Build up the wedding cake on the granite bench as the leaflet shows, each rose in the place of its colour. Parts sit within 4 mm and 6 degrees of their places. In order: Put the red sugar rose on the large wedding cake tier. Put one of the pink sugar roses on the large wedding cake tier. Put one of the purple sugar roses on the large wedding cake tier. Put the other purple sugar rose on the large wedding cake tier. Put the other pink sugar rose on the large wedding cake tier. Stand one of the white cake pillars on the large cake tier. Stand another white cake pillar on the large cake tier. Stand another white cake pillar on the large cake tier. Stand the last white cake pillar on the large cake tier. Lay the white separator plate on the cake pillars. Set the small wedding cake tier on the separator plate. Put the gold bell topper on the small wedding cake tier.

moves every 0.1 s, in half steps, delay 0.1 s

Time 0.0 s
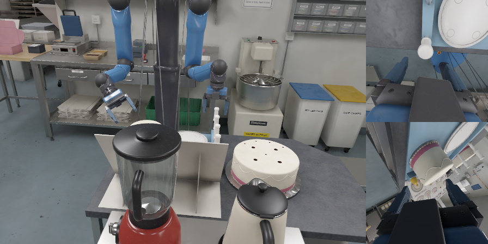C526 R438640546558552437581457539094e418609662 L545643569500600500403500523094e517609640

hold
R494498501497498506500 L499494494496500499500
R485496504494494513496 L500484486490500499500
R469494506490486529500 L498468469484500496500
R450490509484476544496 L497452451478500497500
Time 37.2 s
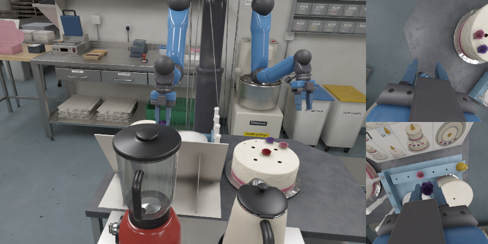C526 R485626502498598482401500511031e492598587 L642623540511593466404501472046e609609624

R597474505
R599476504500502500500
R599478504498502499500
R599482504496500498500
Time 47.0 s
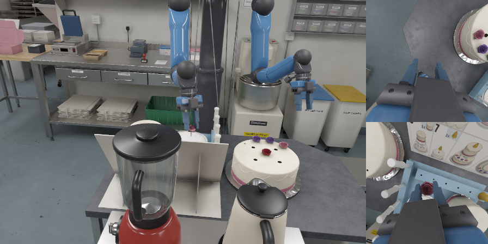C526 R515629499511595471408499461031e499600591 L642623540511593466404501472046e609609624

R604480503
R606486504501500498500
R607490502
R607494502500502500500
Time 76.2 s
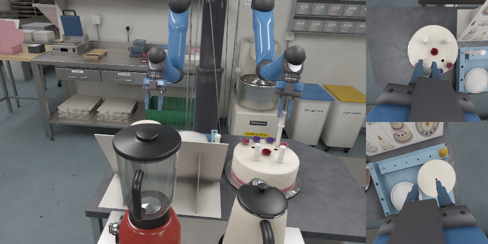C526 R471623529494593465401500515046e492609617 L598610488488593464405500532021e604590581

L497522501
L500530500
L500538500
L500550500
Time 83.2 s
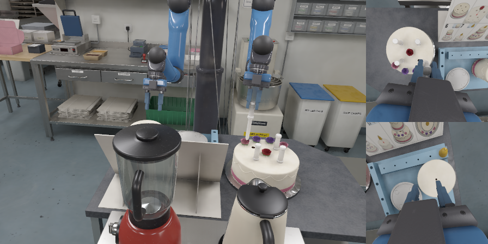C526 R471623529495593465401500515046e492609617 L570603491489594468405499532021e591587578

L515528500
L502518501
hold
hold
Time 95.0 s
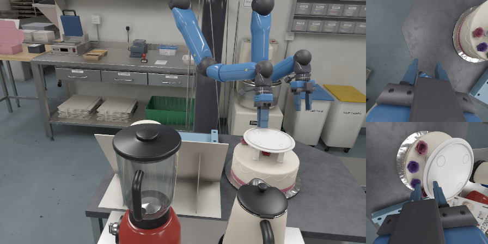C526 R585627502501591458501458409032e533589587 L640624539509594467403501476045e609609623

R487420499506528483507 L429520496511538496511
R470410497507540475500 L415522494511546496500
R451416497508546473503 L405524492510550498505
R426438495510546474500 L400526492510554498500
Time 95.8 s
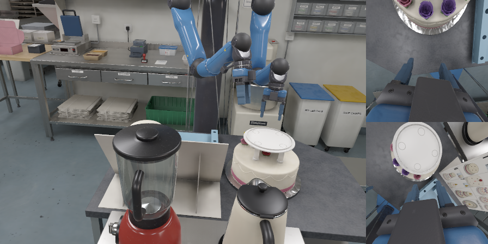C526 R559602500510593465441477423048e524590581 L601634537492598481412502548072e604609622

R395498494509536480503 L402524493504556506505
R394496496506536481500 L402526493501556507500
R395496498506538481503 L402524493501554507506
R396494501505538480500 L402522493500554509500
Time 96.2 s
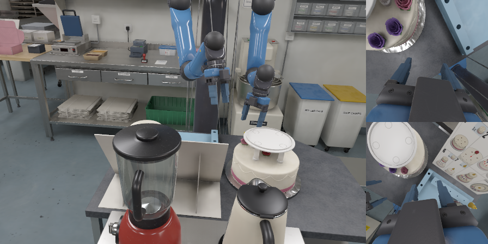C526 R536601499515593467419492442054e511593581 L579640535483598489441499581083e601608617

R396496505501536478504 L403522491498554510505
R397496510498536479500 L402524493498554510500
R397496514500536480503 L404524494497554512504
R397494519500536480500 L413520493494550513500
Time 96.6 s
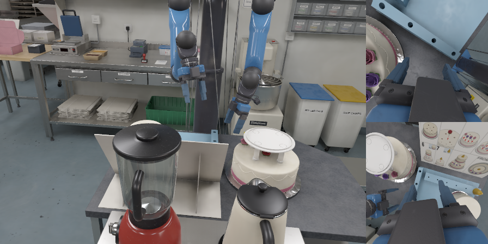C526 R512600501520591463406507467061e499597584 L557646534474596498480496598092e596605611

R396494521499536482503 L424518494494542513500
R398496526499534484500 L445512495496530509500
R401496529499534484503 L469506497498518505500
R401496534499534484500 L486502498498508504500
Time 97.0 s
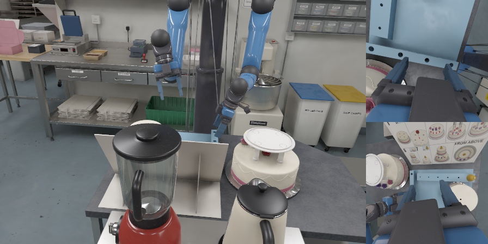C526 R489599506522587456402521494067e489600590 L542650532467594504509499600092e591603605

R402494537498532486503
R403496539500532487500
R400496540499534488503
R400496540499534488500
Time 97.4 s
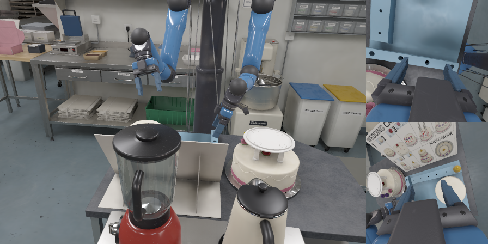C526 R467598514520584450407533518073e481602597 L541650532466594504511500599092e590602604

R402500541501534489500
R410526538510532487500
R425556534519530482505
R446580528525530479500 L500500500
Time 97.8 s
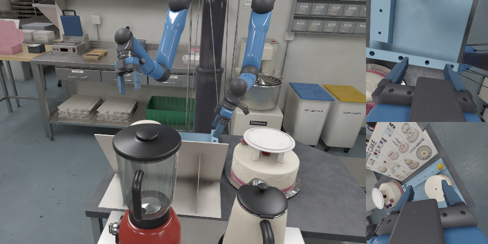C526 R446602523516585449419540542078e475603602 L541650532466594504511500599092e590602604

R464596521531532475505
R476602518540540465500
R486604516547552460504
R491606516553554461500
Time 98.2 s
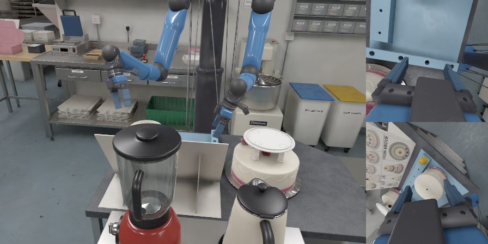C526 R438624528525591467446541574087e472602603 L541650532466594504511500599092e590602604

R496606514554550463504
R498604510548546471500
R498602508540542481500
R499596506530538487500
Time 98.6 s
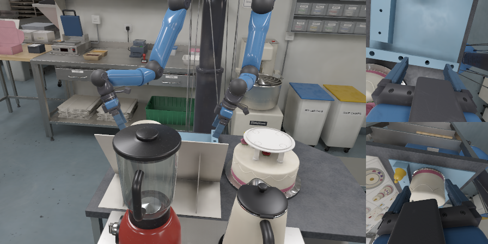C526 R437648530541591491488516598091e466598597 L541650532466594504510500599092e590602604

R500586504521532492503
R501562503512522497500
R500536500507512499500
R498516499
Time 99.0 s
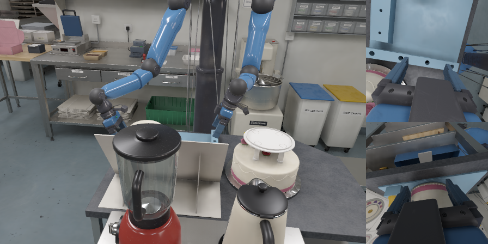C526 R437665531545589495509501600094e463595593 L541650532466594504511500599092e590602604

R500506500
hold
hold
hold
hold
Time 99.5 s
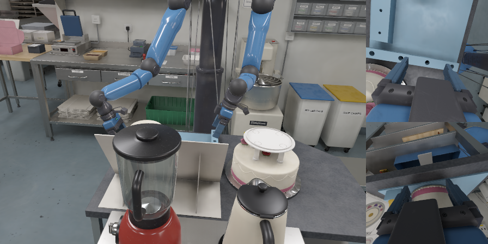C526 R437666531545589495510500599094e462594592 L541650532466594504511500599092e590602604

R511502501
R523508502500502500500
R530508503
R530506503
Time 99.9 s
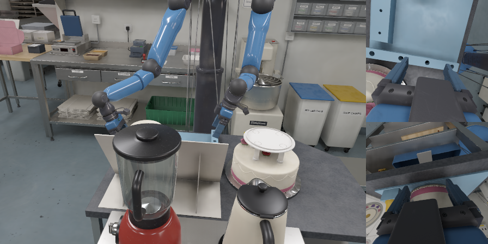C526 R441667531545589495511500599094e464595593 L541650532466594504511500599092e590602604

R530506501
R533504500
R548502505500500496500
R567502508501500494500
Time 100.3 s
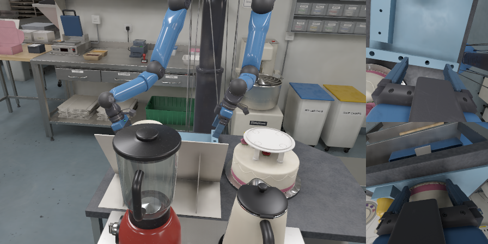C526 R447668531545589494512501599094e468598596 L541650532466594504511500599092e590602604

R578502511501498494500
R585502512499498493500
R587502511500498491500
R584502510500498491500
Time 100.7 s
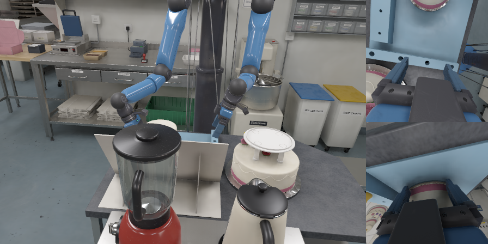C526 R463668533549587493512501599094e477603602 L541650532466594504511500599092e590602604

R582502509500498491500
R581500511502498492500
R581500511501498494500
R581500511499498493500
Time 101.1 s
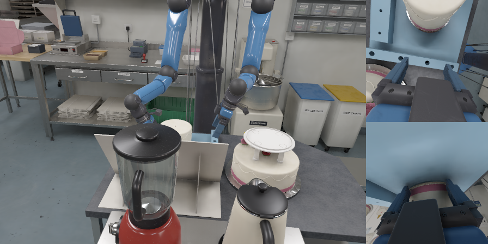C526 R480668535553584493512500599094e484606608 L541650532466594504511500599092e590602604

R581502511500498491500
R577502509499498493500
R560500508501498494500
R539500507
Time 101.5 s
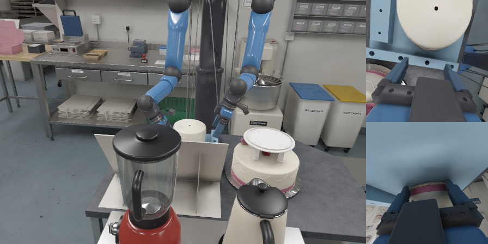C526 R496669536557582493512500599094e490608614 L541650532466594504511500599092e590602604

R521500503499500497500
hold
hold
hold
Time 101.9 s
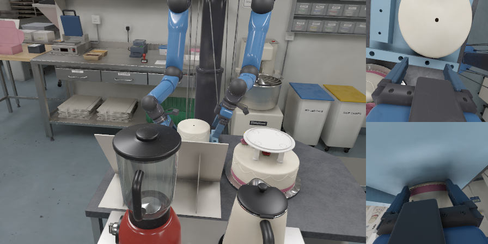C526 R499669537558581493512500599094e491609616 L541650532466594504511500599092e590602604

L495504502
R502500501 L486508502500502500500
R499500502 L479510503
R497500501 L477508503
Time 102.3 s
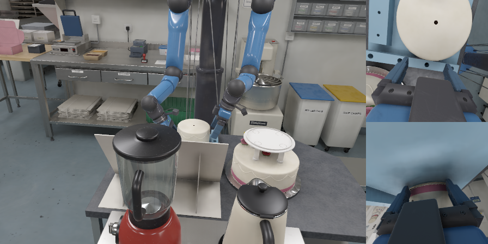C526 R499669537558581493512500599094e491609616 L539651533466594504511500599092e590602604

R497500503 L479504503
L483500503
R502500501 L484498501
R505500498 L484496501
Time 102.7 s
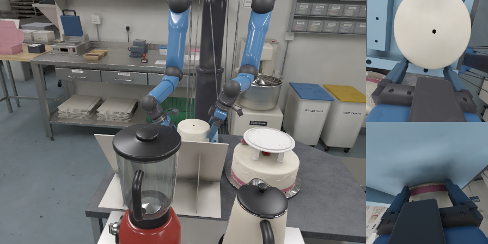C526 R499669537558581493512500599094e491609616 L535652533466594504511500599092e588602603

R504500500499500497500 L481490502499502502500
R506498501499498493500 L475482502
R506498501499498488500 L468472503
R504498502499498484500 L465470504
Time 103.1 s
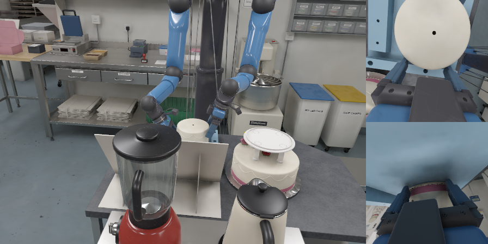C526 R499668537560580492512500599094e491609616 L533650533468595504511500599093e587601603

R504496502498498481500 L464470506
R504496500498500479500 L463470505
R506496501498500481500 L467474505
R509496500499498484500 L472480503
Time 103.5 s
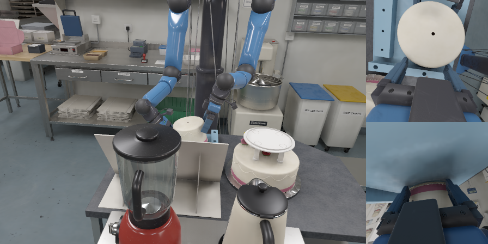C526 R499668537570571491513500599094e489608614 L527645534468595504511500599093e584600601

R516496499499498488500 L484486501
R525496498 L498490499
R538496498500498496500 L513494500
R546496497500498496500 L523496497
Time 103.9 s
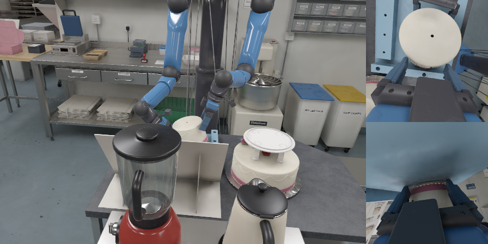C526 R500668537574567491512500599094e488608613 L527642534468595504512499599093e583600601

R546496497 L525498498
R538496498499498497500 L528498497
R522498501500500500500 L544496496
R503502503501500503500 L560494494
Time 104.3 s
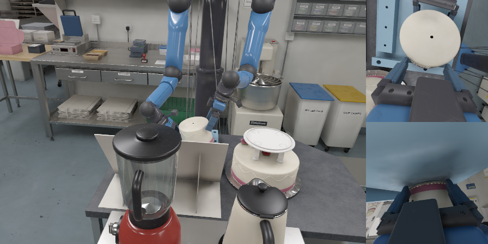C526 R507668536573567491512500599094e490608614 L534642533467594504512500599092e586601602

R492500503 L553496495497500503500
R486492502499498502500 L539500496493500506500
R481474502 L545506494489500510500
R480458504 L556510493483500512500
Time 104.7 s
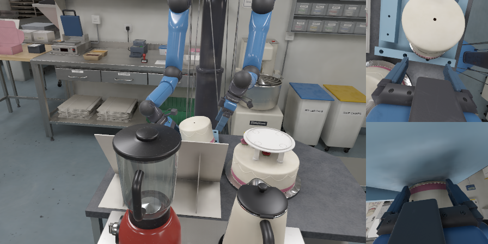C526 R505666536572569492511500599094e490608614 L545642532463593501512504599092e592603604

R483450503 L565510492481502513500
R488448501 L562508493481502513500
R493460501 L549506494484500510500
R497476501 L530504496490500507500
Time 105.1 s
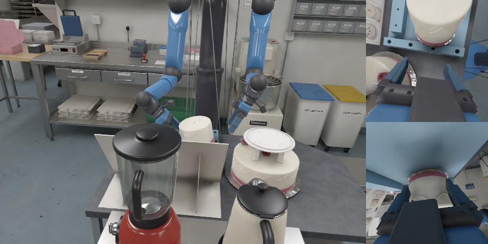C526 R502656537572569491511500599094e490608616 L559644530454588488512519597092e599606613

R498488499 L514502498495500502500
hold
hold
hold
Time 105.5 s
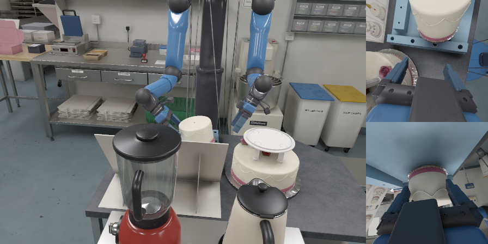C526 R501653537572569492511500599094e490608616 L561644529452587485511523597092e601607616

R508498502
R517496501
R515492500
R515490500
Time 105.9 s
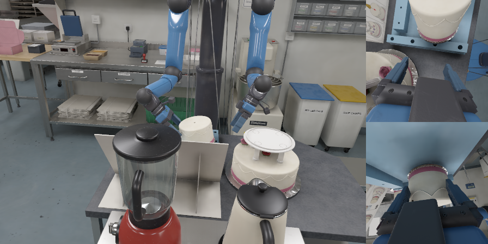C526 R503653537572569491512500599094e490609616 L561644529453587485511523597092e600607616

R517486501499498497500
R517482501
R519480502
R522478501
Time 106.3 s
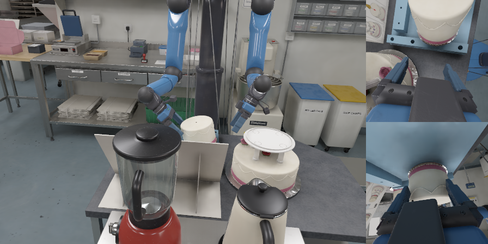C526 R504651537572569491512500599094e491609617 L561644529453587485511523597092e600607616

R525478498
R529480498
R537482497
R543486498
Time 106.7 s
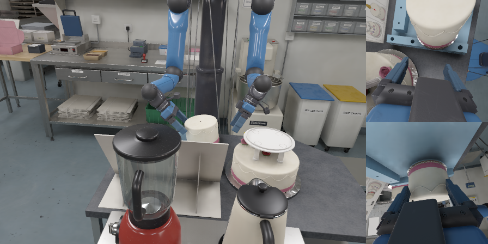C526 R509647536572569491512500599094e492609618 L561644529453587485511523597092e601607616

R547490497
R548494496
R548496496
R548498496
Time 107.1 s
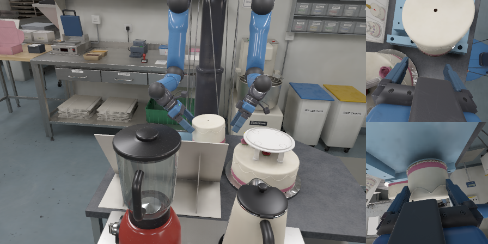C526 R518645535572568491512500599094e493609618 L561644530453587485511523597092e601607616

R538500498
R525500498
R504500500499500497500
R490504502498500495500
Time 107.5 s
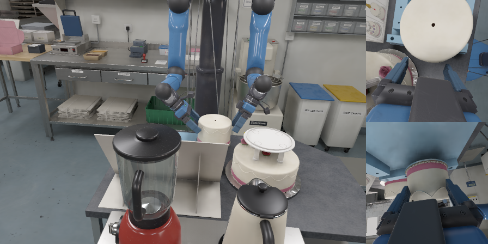C526 R524645535573568491512500599094e494609619 L561644529453587485511523597092e601607616

R480520504501500489500
R477540503499500484500
R485554500497500483500
R496560500499500484500
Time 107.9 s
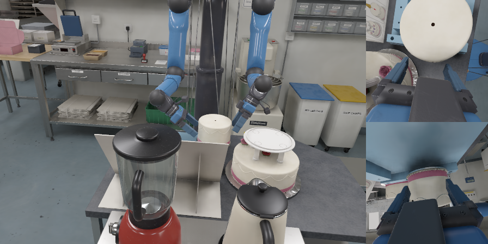C526 R520652535579561491512500599094e493609618 L562644530453587485511523597092e601607616

R500560500500500487500
R500556500499500488500
R500542500498500490500
R502526501498502495500
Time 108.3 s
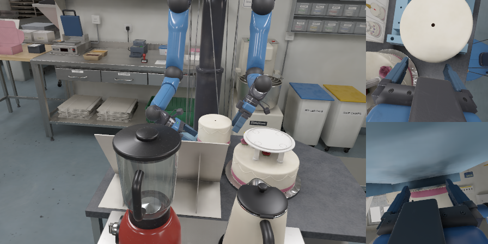C526 R520664535585552491511500599094e491608614 L561644530453587485511523597092e601607616

R502512501
R499502502500500500500
hold
hold
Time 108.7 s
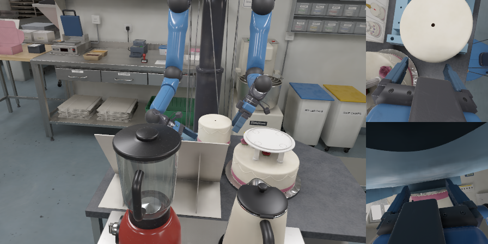C526 R520667535586550490512500599094e491608613 L561644530453587485511523597092e601607616

R509504500 L497500503
R518508499 L490500507
R522504499 L489500504
R522500499501500498500 L493500501
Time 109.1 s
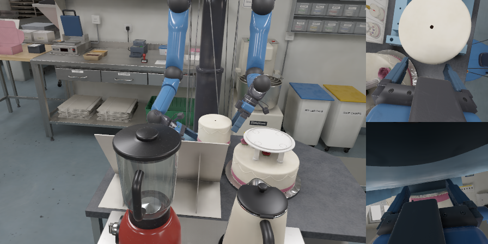C526 R522668535586550490512500599094e491608613 L560644530453587485511523597092e600607616

R519496498499500488500 L499500502
R512490497497500479500 L504504502500498500500
R510486498496500474500 L509506500502496501500
R513480500495500472500 L512508499502494501500
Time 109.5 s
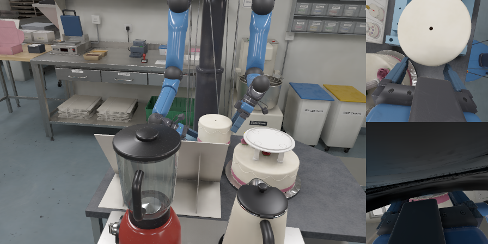C526 R526667535591540489512500599094e491608611 L560645530453587485510522597092e600607617

R516480499496500476500 L511508501
R518484499498500481500 L510506502500496500500
R521490498499500488500 L505504502
R521492498499500493500 L497500501
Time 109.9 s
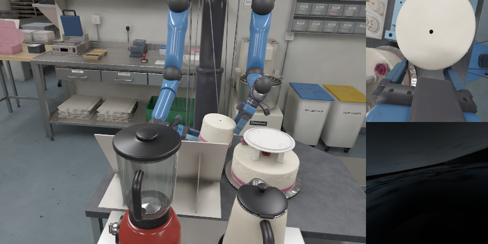C526 R529664534596525488512500599094e490606607 L563647530454587484507522597093e601608618

R516488499500500496500 L490494502
R511482501500500496500 L486486502
R508474502498500495500 L485476504
R508468502498500495500 L488472503
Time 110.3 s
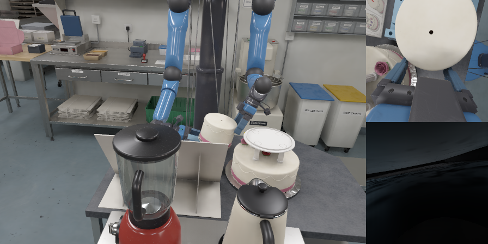C526 R531663534597521488512500599094e490606606 L563646530455588484507521598093e601608618

R508474502 L489478504
hold
hold
hold
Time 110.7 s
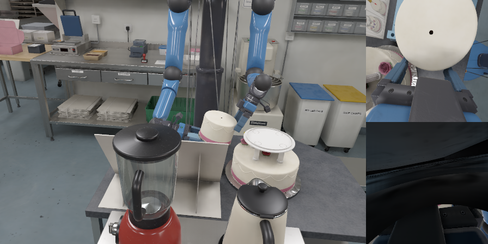C526 R531660534597520488512500599094e490607608 L563643530455588484507521597093e601608617

R510484498 L491486500
R511472494 L493476497
R514458489 L495460491
R516444483 L499446484
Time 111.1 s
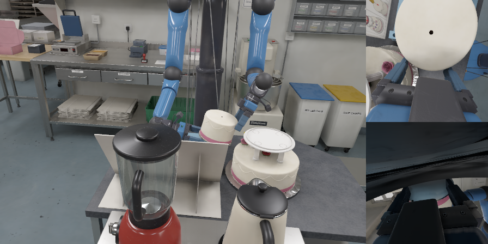C526 R531658533597520488512500599094e491607608 L563641529455588484507521598093e601607616

R520428476 L502430477
R521416472 L504418473499502506500
R520408470 L503412470
R521408468498500499500 L505414469
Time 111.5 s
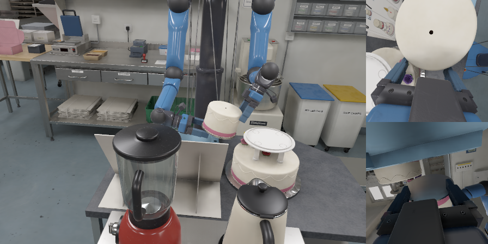C526 R534643527597520488513499599094e492607610 L566627523454587485507521598093e600605608

R527412466 L510416467498502505500
R534416463498500499500 L517420462
R542426456498502499500 L527432455498502505500
R552438449498502499500 L535442448498504505500
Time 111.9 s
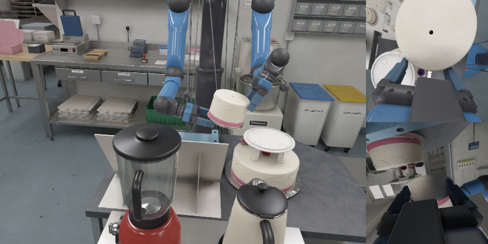C526 R539627519597521487513499599094e493607607 L571611514453587485508521598094e601599595

R561452444498502499500 L544458441499504506500
R565464440497502501500 L550470439499504506500
R567474440497502501500 L553480441498504505500
R568478443497504501500 L553484441498504505500
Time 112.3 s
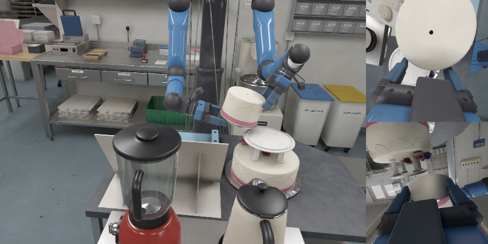C526 R551621506596522485515499599094e495603597 L582604501451586487510520597093e606590581

R568480443 L553488441498504505500
R568482443497504501500 L553490443498504505500
R565486444 L552492444498504505500
R562486447496504498500 L548494447498504505500
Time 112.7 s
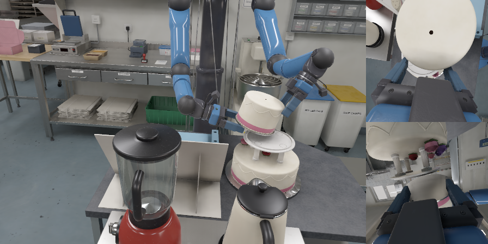C526 R564620493596524483518499598094e500597584 L596605486449585489513520597093e613580570

R553486456498504499500 L540492457498502505500
R541484468498504499500 L528492469498502505500
R527482479 L515490482
R518480490496502498500 L505486494
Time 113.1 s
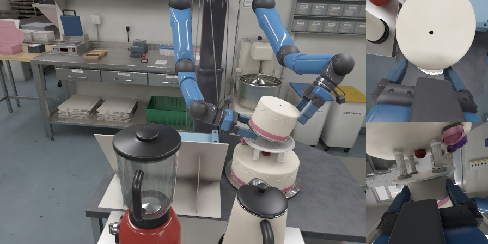C526 R574621484595525481520499598094e505589573 L606606477447584490514521597093e619567562

R510480498
hold
hold
hold
